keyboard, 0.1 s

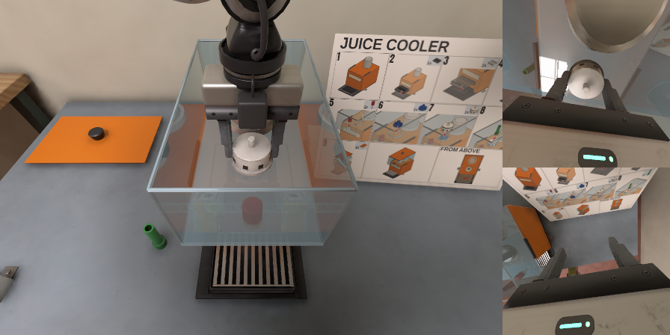R 340 98 253, 0 99 16, 100 0 -1, 80. L 1 255 245, 0 100 0, 100 0 0, 59. Base. Head 0 51. Camera 445, 0 78 63, 100 0 0

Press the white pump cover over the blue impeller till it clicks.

L> z13
